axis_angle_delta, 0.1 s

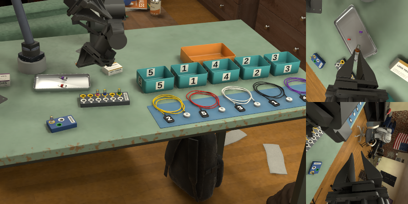R 359 -26 295, 79 18 -59, 52 30 80, 23. L 210 21 78, -33 -35 -88, 0 93 -37, 11. Camera 1239 -1146 882, -45 72 -52, 83 55 5

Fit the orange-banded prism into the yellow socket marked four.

right position: -2.6 1.0 -2.9; rotation: -0.72 0.40 0.57 6.9
left position: 2.4 0.6 0.6; rotation: -0.02 0.49 0.87 13.4; gripper: 0.1
